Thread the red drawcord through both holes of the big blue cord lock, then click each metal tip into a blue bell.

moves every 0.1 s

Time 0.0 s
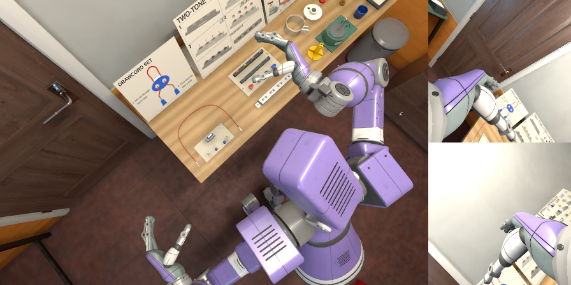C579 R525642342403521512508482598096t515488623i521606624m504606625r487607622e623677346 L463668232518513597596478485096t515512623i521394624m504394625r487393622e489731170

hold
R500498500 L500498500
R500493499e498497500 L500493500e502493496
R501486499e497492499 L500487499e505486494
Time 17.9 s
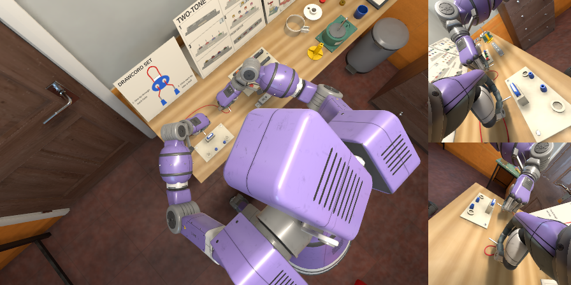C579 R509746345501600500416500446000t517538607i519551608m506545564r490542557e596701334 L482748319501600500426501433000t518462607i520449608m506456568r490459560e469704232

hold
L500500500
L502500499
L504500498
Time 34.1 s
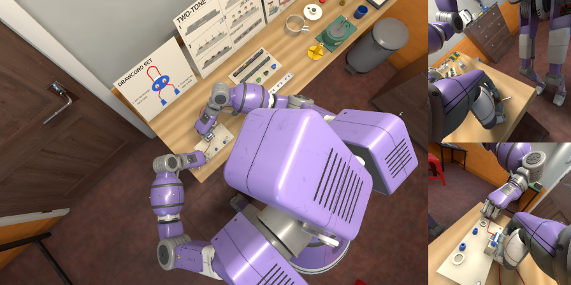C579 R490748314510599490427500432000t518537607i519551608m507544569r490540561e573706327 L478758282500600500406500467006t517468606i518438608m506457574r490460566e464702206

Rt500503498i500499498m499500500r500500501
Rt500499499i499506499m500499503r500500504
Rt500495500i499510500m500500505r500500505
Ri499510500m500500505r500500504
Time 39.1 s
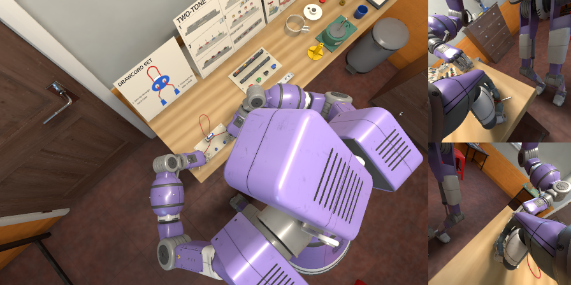C579 R521752316496600500441497419000t518538607i519552609m507543566r490541560e606704328 L478758282500600500406500467006t517468606i518438608m506457574r490460566e464702206

R523520515500498495500
R514519510500500496500
R507514506i501497498m500501500r500500499
R503508502t500502499i500498499
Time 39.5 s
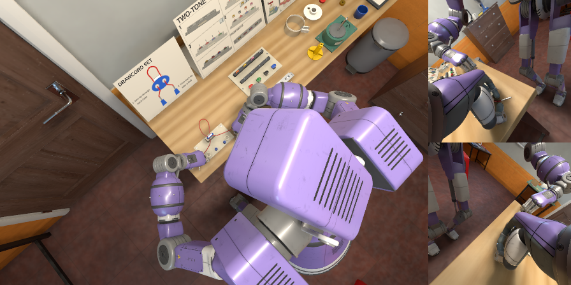C579 R526759320500600500442500419000t517538607i520552609m507544566r490541559e609702329 L478758282500600500406500467006t517468606i518438608m506457574r490460566e464702206

Rt500499500i499500500m500499500r500500501
Ri499501500m500499500r500500501
Rt500498500i500502500
Rt500496500i499507500m500500502r500500501
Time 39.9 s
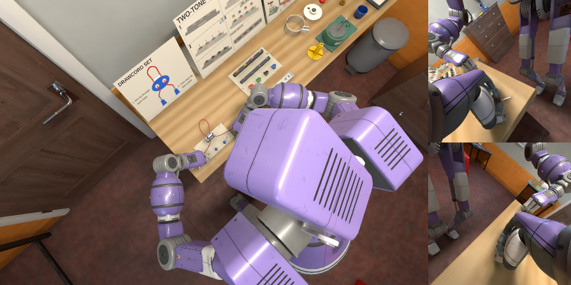C579 R526759320500600500442500419000t517536607i519553609m507543566r490541560e609702328 L478758282500600500406500467006t517468606i518438608m506457574r490460566e464702206

Rt500493500i499510500m500499503r500499504
Rt500495500i499508499m500499504r500499505
Rt500498499m500499503
Rm499501504r500500502
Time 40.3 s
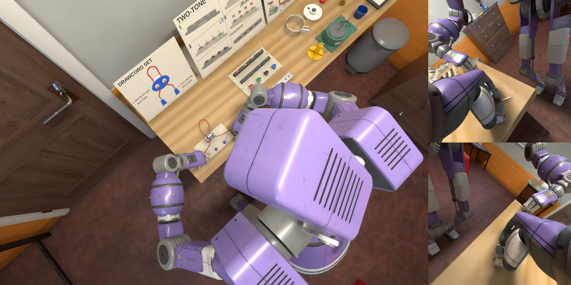C579 R526759320500600500442500419005t517531606i518562608m507542571r490540565e609702328 L478758282500600500406500467006t517468606i518438608m506457574r490460566e464702206

Rt500501500m499501504r500500501
R498499501500497500500m500501502r500500501
R496496502500492500500m500501501
R491496503500488500500m500501501
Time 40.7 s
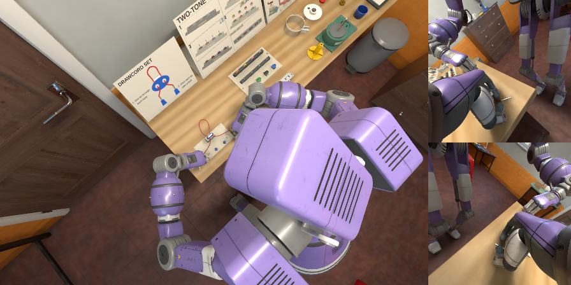C579 R525758320500600500448500414006t517532607i518563608m506543574r490540566e607702329 L478758282500600500406500467006t517468606i518438608m506457574r490460566e464702206

R485498505500487500500
R487499505500490500500
R494499503
R499500501500499500500
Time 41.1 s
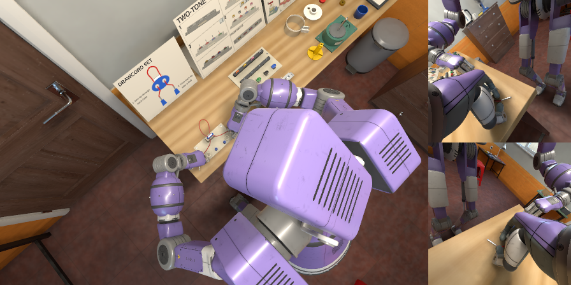C579 R521758322500600500458500409006t517532607i518563608m506544574r490540566e599703332 L478758282500600500406500467006t517468606i518438608m506457574r490460566e464702206

hold
hold
hold
R501501500 L502501500500507500500
R501503499 L504501499500515500500
